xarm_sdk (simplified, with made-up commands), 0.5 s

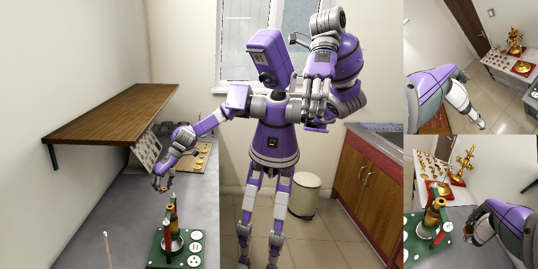R 543 -354 213, 7 -3 -100, 87 -48 8, 20, tips 15 28 124, 24 63 125, 5 62 126, -10 43 56. L 586 121 620, 0 0 -100, -100 0 0, 96, tips 15 12 123, 21 -106 124, 4 -106 125, -13 -107 122. Base. Camera 1231 105 783, -85 -36 -38, -39 92 0
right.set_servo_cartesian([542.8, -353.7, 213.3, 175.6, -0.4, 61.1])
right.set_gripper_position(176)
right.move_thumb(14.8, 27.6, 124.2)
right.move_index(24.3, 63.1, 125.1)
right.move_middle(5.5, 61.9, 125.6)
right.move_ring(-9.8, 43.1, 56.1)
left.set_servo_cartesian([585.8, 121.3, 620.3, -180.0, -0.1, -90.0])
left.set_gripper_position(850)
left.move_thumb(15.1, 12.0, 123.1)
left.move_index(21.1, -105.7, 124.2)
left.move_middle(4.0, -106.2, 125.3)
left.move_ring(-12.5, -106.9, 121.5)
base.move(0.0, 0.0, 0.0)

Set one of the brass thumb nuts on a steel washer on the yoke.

right.set_servo_cartesian([637.6, -290.6, 263.7, 177.3, -0.2, 76.8])
right.set_gripper_position(45)
right.move_thumb(16.1, 44.3, 119.2)
right.move_index(22.5, 54.3, 122.3)
right.move_middle(5.5, 53.6, 122.4)
left.set_servo_cartesian([585.8, 121.7, 620.0, -180.0, -0.1, -90.0])
base.move(0.1, 0.0, 0.0)
